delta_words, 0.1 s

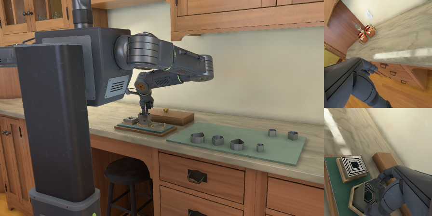R -97 323 1300, 0 100 0, 6 0 100, 55, tips 12 5 105, 20 72 105, 6 72 105, -9 36 47, -18 35 42. L -648 203 1336, 0 100 0, 33 0 -94, 81, tips 13 10 103, 18 -89 104, 3 -90 105, -11 -90 102, -24 -88 86. Base. Camera 403, -1 22 98, 100 3 0

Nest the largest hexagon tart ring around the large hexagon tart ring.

R left 2 down 1 away 1 tipaway 0 close 15t502526497i499488499m500487498r500500500l500500500 L right 0 B500500500
